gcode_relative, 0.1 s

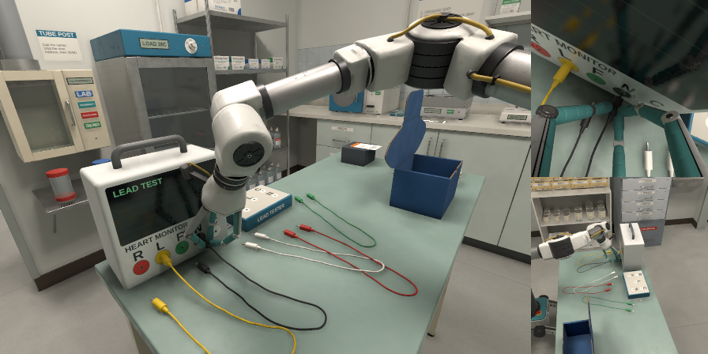R 732 -39 46, 50 -3 -87, -8 -100 0, 4, tips 0 -18 197, 3 1 199, -4 1 200. Base. Camera 291 231 387, 65 -67 -36, -73 -68 -4

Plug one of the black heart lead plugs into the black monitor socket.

G91 G1 X4.3 Y-0.2 Z0.0 A0.0 B0.0 C0.0 S51.6
